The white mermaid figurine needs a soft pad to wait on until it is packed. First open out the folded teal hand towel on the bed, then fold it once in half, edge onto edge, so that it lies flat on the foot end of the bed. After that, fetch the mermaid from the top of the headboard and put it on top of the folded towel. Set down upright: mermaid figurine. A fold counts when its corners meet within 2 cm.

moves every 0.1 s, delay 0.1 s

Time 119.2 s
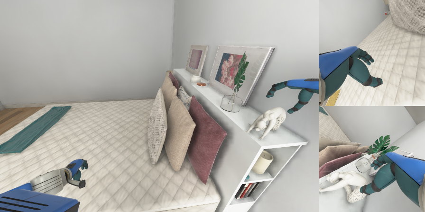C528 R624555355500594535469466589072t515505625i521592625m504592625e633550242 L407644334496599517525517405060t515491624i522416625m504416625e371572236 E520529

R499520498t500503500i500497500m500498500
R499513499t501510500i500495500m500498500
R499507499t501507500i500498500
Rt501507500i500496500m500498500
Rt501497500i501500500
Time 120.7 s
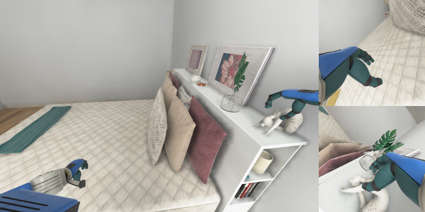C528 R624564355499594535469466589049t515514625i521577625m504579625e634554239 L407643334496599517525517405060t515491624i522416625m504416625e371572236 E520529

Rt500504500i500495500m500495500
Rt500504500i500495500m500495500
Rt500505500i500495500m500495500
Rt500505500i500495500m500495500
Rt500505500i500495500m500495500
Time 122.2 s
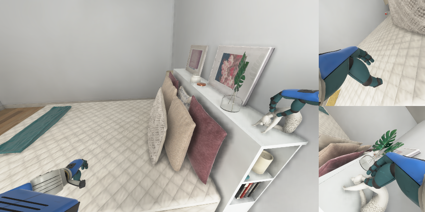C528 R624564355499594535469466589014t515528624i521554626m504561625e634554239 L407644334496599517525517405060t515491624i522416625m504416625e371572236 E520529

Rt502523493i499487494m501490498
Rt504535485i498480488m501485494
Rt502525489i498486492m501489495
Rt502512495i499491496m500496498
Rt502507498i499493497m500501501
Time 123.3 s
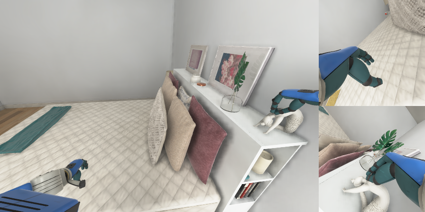C528 R624564355499594535469466589000t514539624i521551625m504551625e634554239 L407644334496599517525517405060t515491624i522416625m504416625e371572236 E520529

Rt501509497i499493498m501497499
R500498499t502514494i499489495m501495497
R500495499t501502498i500500499m500505500
R499492499t501480502i501522502m499525503
R498488498t501468502i500534501m500537501
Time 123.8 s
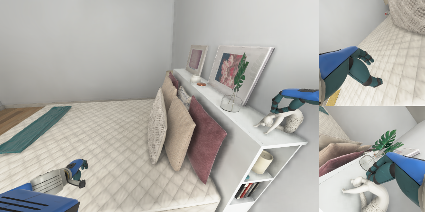C528 R624563355499594535469466589000t514542623i522551625m504552624e633553240 L407643334496599517525517405060t515491624i522416625m504416625e371572236 E520529

R498486498t500465501m500530500
R498484498t500477499i499521498m501518498
R498484498m500507499
R499483499
R501483499i500502500
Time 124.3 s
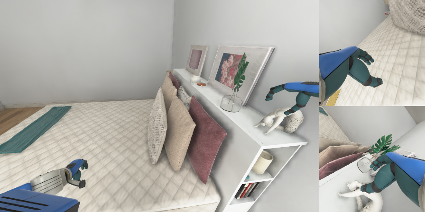C528 R623556355499594535469466589066t515506624i521587625m504588625e633551241 L407643334496599517525517405060t515491624i522416625m504416625e371572236 E520529

R504485499500502499500
R506488499501504499500
R507492499501507498500
R509494499500509497500
R510496499500510497500
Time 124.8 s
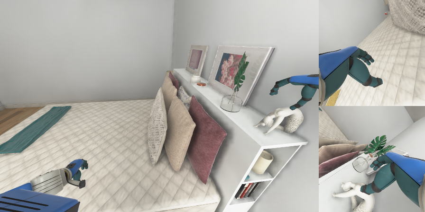C528 R626550355504593536475466591068t515505624i521588626m504588625e632548242 L407643334496599517525517405060t515491624i522416625m504416625e371572236 E520529

R511498499501510497500
R512499499501510497500
R513500500500510497500
R514499500500511496500
R514500500500511496500
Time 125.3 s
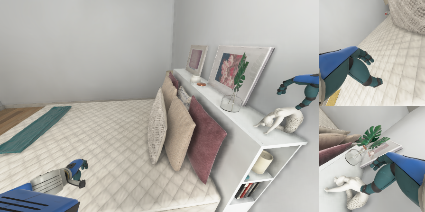C528 R633550355515593534490467594068t515505624i521588626m504588625e633545240 L407643334496599517525517405060t515491624i522416625m504416625e371572236 E520529

R511500499501509497500e500495499
R509499499501507498500
R507498499500505498500
R506499499500504499500
hold
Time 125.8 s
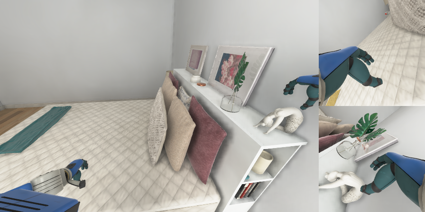C528 R638550356524592532502467594068t515505624i521588626m504588625e632544240 L407644334496599517525517405060t515491624i522416625m504416625e371572236 E520529

hold
R500499499
hold
R499501499t500501500i500499500m500499500
R499509498
R499517498
R499522498
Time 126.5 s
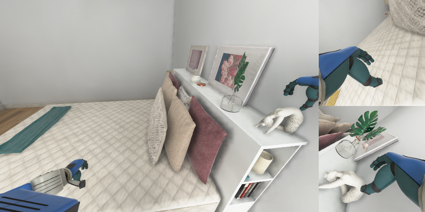C528 R639552356525592532503466594067t515506624i521588626m504588625e633544240 L407644334496599517525517405060t515491624i522416625m504416625e371572236 E520529

R499524499
R499519499
R499512498500500499500
R499505498
hold
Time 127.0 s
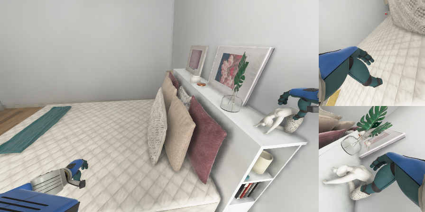C528 R638563356525591532503466594066t515506624i521587626m504587625e634548238 L407644334496599517525517405060t515491624i522416625m504416625e371572236 E520529

hold
Rt500506500i500496500m500495500
hold
Ri500496500m500495500
Rt500505500i500495500m500495500
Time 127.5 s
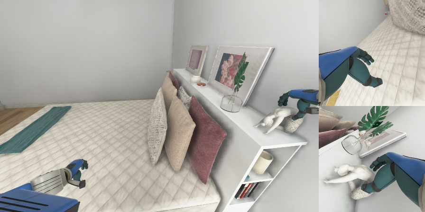C528 R638564356525591532503467594058t515510624i521584626m504583625e634549238 L407644334496599517525517405060t515491624i522416625m504416625e371572236 E520529

Rt500504500i500495500m500495500
Rt500504500i500495500m500495500
Rt500504500i500495500m500495500
Rt500504500i500495500m500495500
Rt500504500i500495500m500495500
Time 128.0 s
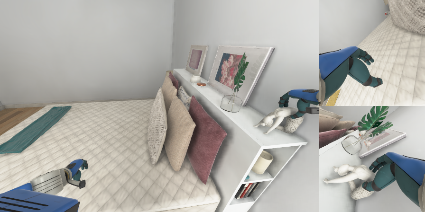C528 R638564356525591532503467594046t515516624i521577626m504576625e634549238 L407644334496599517525517405060t515491624i522416625m504416625e371572236 E520529

Rt500504500i500494500m500495500
Rt500504500i500494500m500495500
Rt500504500i500494500m500495500
Rt500499500i500494500m500495500
Ri500494500m500495500
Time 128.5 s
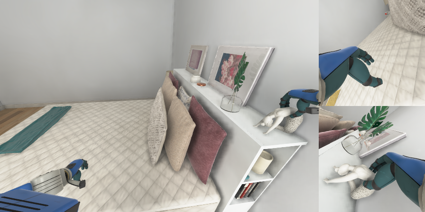C528 R638564356525591532503467594034t515520624i521570626m504569625e634549238 L407644334496599517525517405060t515491624i522416625m504416625e371572236 E520529

Ri500499500m500495500
Rm500495500
Rt500509499i500494498m500499499
Rt502524495i499484495m500495497
Rt503537488i499476491m500490495
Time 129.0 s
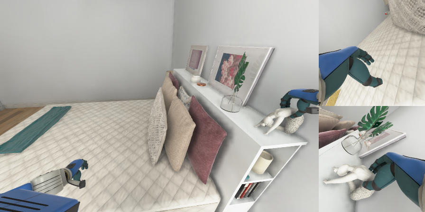C528 R638564356525591532503466594031t515519624i521566625m504565625e634549238 L407644334496599517525517405060t515491624i522416625m504416625e371572236 E520529

Rt504539486i499475490m500488495
Ri499474489m501487495
hold
hold
hold
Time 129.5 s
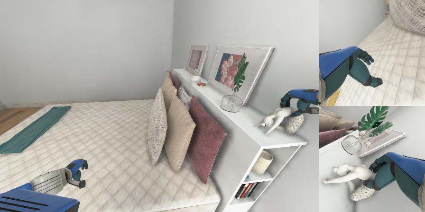C528 R638563356526591532503466594027t516522624i522565625m505564625e634549238 L407644334496599517525517405060t515491624i522416625m504416625e371572236 E520529

hold
R499495499
R498489499
R497479499
R493471497
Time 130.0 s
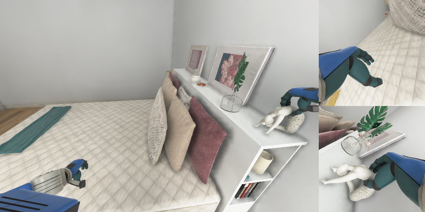C529 R637561355525591531503467594027t516522624i522565625m505564625e633548238 L407644334496599517525517405060t515491624i522416625m504416625e371572236 E520529

R482469491
R470473485e499485496
R462480481
R459487479
R458490479
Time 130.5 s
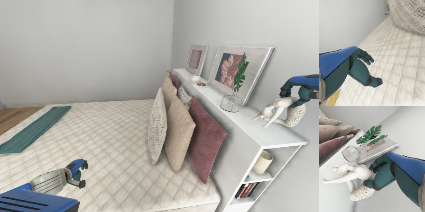C528 R624549350526591532503466594027t516522624i522565625m505564625e633542237 L407644334496599517525517405060t515491624i522416625m504416625e371572236 E520529

R459490480
R464491482
R470493485
R478494488
R484495491
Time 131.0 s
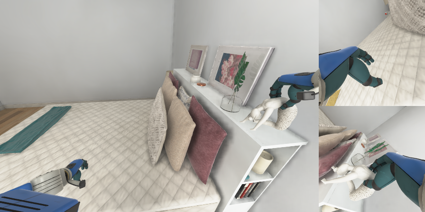C528 R606545341526591532503466594027t516522624i522565625m505564625e633539235 L407644334496599517525517405060t515491624i522416625m504416625e371572236 E520529

R492497495
hold
hold
hold
R500498498
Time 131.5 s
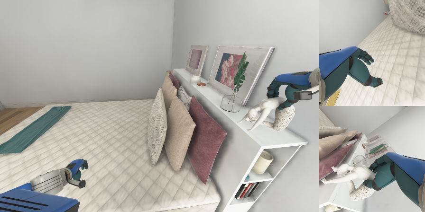C528 R602545339526591532503467594027t516522624i522565625m505564625e633538236 L407644334496599517525517405060t515491624i522416625m504416625e371572236 E520529

B497502496
B491505490
B485509483
R497496495500500500500 B479513475
B473517468
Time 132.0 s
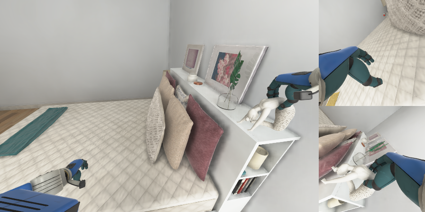C529 R602545339525592531503467594027t516522624i522565625m505564625e632538237 L406643333495599516525517405060t515491624i522416625m504416625e370572235 E520529

B468521462
B463524455
B458528449
B454531444
B450533439
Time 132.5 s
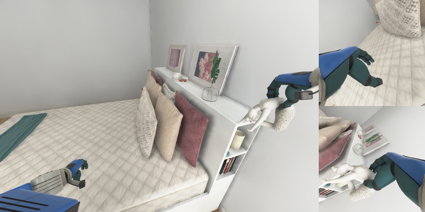C529 R602545339525592531503467594027t516522624i522565625m505564625e633538240 L406643333495599516525517405060t515491624i522416625m504416625e372572235 E520529

B448535436
B445537433
B443539429
B441541427
B440541427
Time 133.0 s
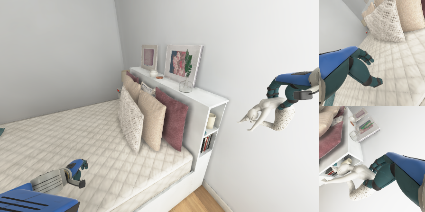C528 R602545339525592531503467594027t516522624i522565625m505564625e634538242 L406643334495599517525517405060t515491624i522416625m504416625e372572235 E520529

B440541426
B440541426
B441541428
B443539429
B445538432
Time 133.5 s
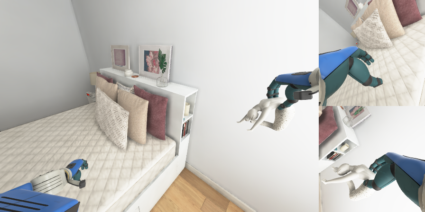C528 R602545340525592532503467594027t516522624i522565625m505564625e634538243 L407643334495599517525517405060t515491624i522416625m504416625e372572236 E520529

B448535436
B449534438
B453531443
B458528449
Rt505536486i498473489 B463524455
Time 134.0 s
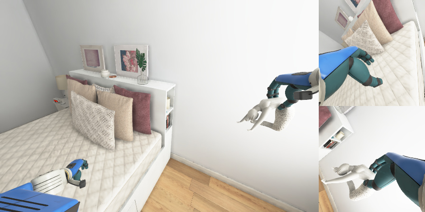C528 R603545340525591532503467594027t516522624i522565625m505564625e634538241 L407643334496599517525517405060t515491624i522416625m504416625e373572237 E520529

B468521461
B473517467
B478514473
B484510481
B491506489
